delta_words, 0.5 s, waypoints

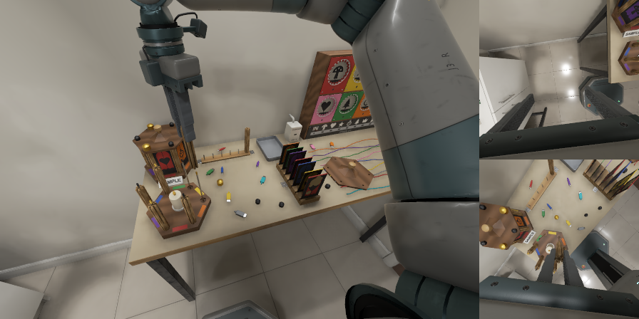R -127 225 342, 0 100 0, 72 0 -70, 19. L -624 230 158, 0 100 0, 96 0 28, 128. Base. Head -16 42. Camera 526, 0 67 74, 100 0 0

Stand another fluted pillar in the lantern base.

R down 106 close 19 L right 0 tipaway 0 B500500500
